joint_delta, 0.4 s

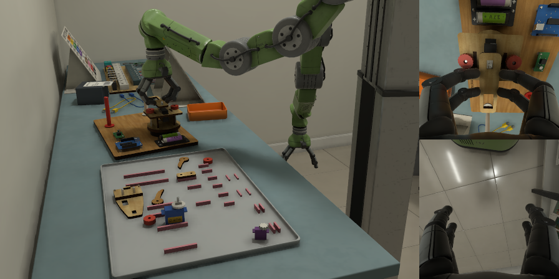R joints 92 -13 22 46 162 66 62, 71 -458 519, 0 0 -100, 99 13 0, 126, tips 18 -74 147, 18 74 147, -18 74 147, -18 -74 147. L joints -26 37 19 55 123 144 -3, 583 -54 924, 0 -1 -100, 89 46 0, 28, tips 18 23 130, 18 -22 129, -18 -22 130, -18 22 130. Torso joints 709. Base. Camera 314 1283 1314, 8 -93 -36, -100 -7 -3

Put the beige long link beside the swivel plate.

R500499500501500500500500t500500500i500500500m500500500r500500500 L500501500499498503503506t500504500i500496500m500496500r500504500
